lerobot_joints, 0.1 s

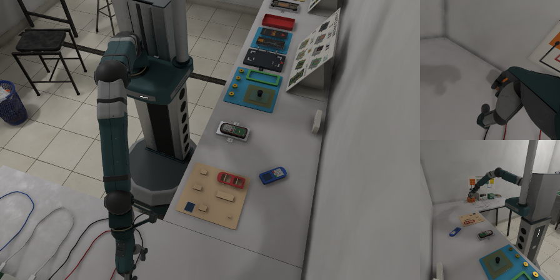R joints -30 63 63 13 28, 711 405 901, -3 31 -95, 99 14 2, 27, tips 16 18 107, 16 76 107, 6 43 74. Torso joints 661. Base. Camera 849 680 1863, -56 -23 -80, -40 92 1
{"j1.pos": -29.7, "j2.pos": 62.6, "j3.pos": 62.9, "j4.pos": 13.0, "j5.pos": 27.6, "grip.pos": 28, "thumb_x.pos": 16.2, "thumb_y.pos": 17.8, "thumb_z.pos": 106.5, "index_x.pos": 16.4, "index_y.pos": 76.0, "index_z.pos": 107.2, "middle_x.pos": 6.3, "middle_y.pos": 43.4, "middle_z.pos": 73.9, "t1.pos": 661.3, "forward.pos": 0.0, "left.pos": 0.0, "turn_left.pos": 0.0}

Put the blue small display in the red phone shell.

{"j1.pos": -29.8, "j2.pos": 62.3, "j3.pos": 63.3, "j4.pos": 12.9, "j5.pos": 27.6, "grip.pos": 28, "thumb_x.pos": 16.1, "thumb_y.pos": 17.2, "thumb_z.pos": 105.8, "index_x.pos": 16.4, "index_y.pos": 76.0, "index_z.pos": 107.2, "middle_x.pos": 6.4, "middle_y.pos": 43.7, "middle_z.pos": 73.5, "t1.pos": 661.3, "forward.pos": -3.0, "left.pos": 0.0, "turn_left.pos": 0.0}
